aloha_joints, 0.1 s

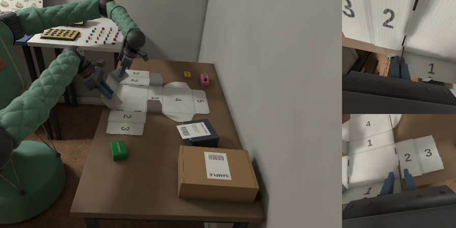R joints 96 52 -89 137 57 -89 86, 647 -152 90, 62 -1 -78, -2 -100 0, 26. L joints 98 37 -94 106 116 -96 69, 663 86 57, -38 0 -92, -1 -100 1, 2. Torso joints 457. Base. Camera 830 -1079 704, 8 79 -60, 100 -3 9
[1.705, 0.648, -1.647, 1.858, 2.033, -1.680, 1.207, 0.02, 1.671, 0.901, -1.555, 2.393, 1.001, -1.548, 1.510, 0.24, 0.457, 0.000, 0.000, 0.000]

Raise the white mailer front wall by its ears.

[1.683, 0.623, -1.651, 1.785, 2.128, -1.743, 1.179, 0.00, 1.640, 0.896, -1.577, 2.377, 0.950, -1.528, 1.509, 0.22, 0.458, 0.000, 0.000, 0.000]
